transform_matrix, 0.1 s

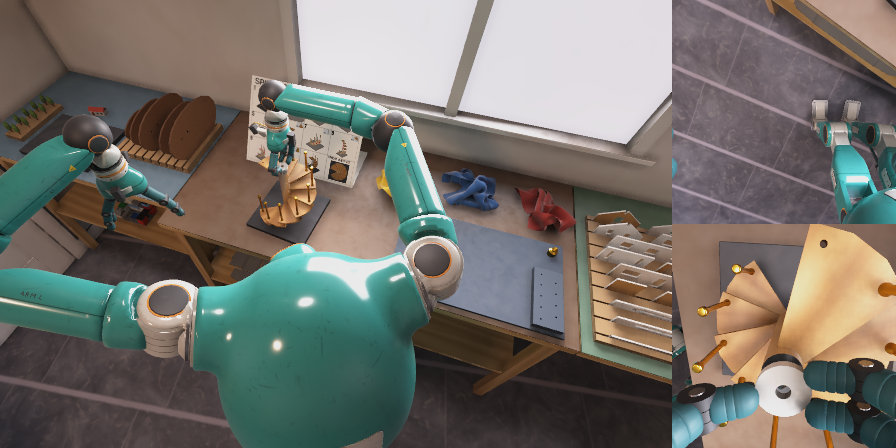R 516 9 221, -2 3 -100, 87 -49 -4, 23, tips 0 -22 129, 12 18 130, -12 19 130. L 322 331 326, 0 0 -100, 0 -100 0, 126, tips 0 75 145, 12 -74 147, -12 -74 147. Base. Camera -244 4 992, 56 -11 -82, -20 -98 0
right matrix: 0.489 0.872 -0.024 0.516 0.872 -0.488 0.033 0.009 0.017 -0.037 -0.999 0.221; gripper: 0.023; thumb: 0.000 -0.022 0.129; index: 0.012 0.018 0.130; middle: -0.012 0.019 0.130
left matrix: 1.000 0.000 0.000 0.322 0.000 -1.000 0.005 0.331 0.000 -0.005 -1.000 0.326; gripper: 0.126; thumb: 0.000 0.075 0.145; index: 0.012 -0.074 0.147; middle: -0.012 -0.074 0.147
base: 0.000 0.000 0.000

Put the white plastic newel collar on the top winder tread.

right matrix: 0.489 0.872 -0.021 0.516 0.872 -0.488 0.033 0.009 0.019 -0.035 -0.999 0.209; gripper: 0.008; thumb: 0.000 -0.019 0.128; index: 0.012 0.016 0.129; middle: -0.012 0.015 0.129
left matrix: 1.000 0.000 0.000 0.321 0.000 -1.000 0.004 0.331 0.000 -0.004 -1.000 0.326
